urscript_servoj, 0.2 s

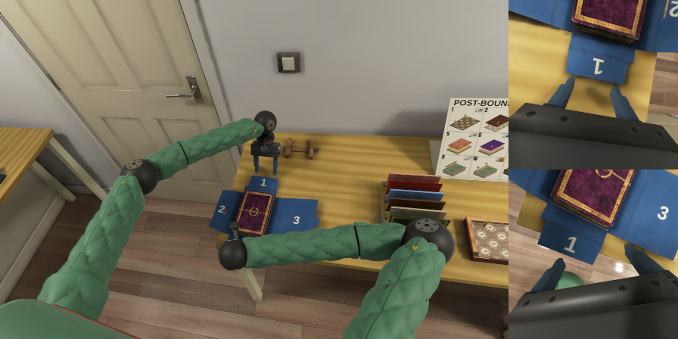R joints 73 27 -103 131 -141 92 68, 531 33 52, 44 1 -90, 58 -77 27, 110. L joints 75 19 -90 60 -83 98 -137, 886 85 36, -43 -1 -90, -2 100 0, 66. Torso joints 693. Base. Camera 147 -259 1098, 54 29 -79, 28 -95 -16
servoj([1.2658, 0.4633, -1.8024, 2.2816, -2.4609, 1.6138, 1.1843]) # right
rq_move(0) # right
servoj([1.3166, 0.3366, -1.5625, 1.0517, -1.4453, 1.7087, -2.3968]) # left
rq_move(101) # left
set_torso([0.693])
set_base([0.000, 0.000, 0.0000])

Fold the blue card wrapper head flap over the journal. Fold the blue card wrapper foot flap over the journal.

servoj([1.2563, 0.4641, -1.8217, 2.2642, -2.4725, 1.5939, 1.1641]) # right
servoj([1.3041, 0.3295, -1.5682, 1.0363, -1.4568, 1.6904, -2.4053]) # left
set_base([0.000, 0.000, -0.0006])
